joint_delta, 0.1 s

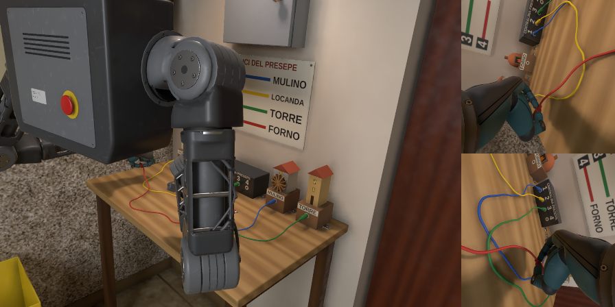R joints -10 12 -47 119 -44 -83 19, 364 -97 812, 16 -53 -83, 96 27 1, 2, tips 18 34 106, 19 57 108, 7 45 63, -10 43 55. L joints -25 31 4 120 12 -47 -26, 436 385 811, 29 49 -82, -84 54 2, 2, tips 18 -34 107, 18 -57 108, 7 -45 62, -10 -43 55. Torso joints 381. Base. Camera -394 -597 1308, 79 53 -32, 57 -82 6

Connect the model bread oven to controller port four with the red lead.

R567501510466599574424498t501512494i502488492m500500500r500500500 L601571413450612515433498t501488493i503513492m500500500r500500500 B500500500
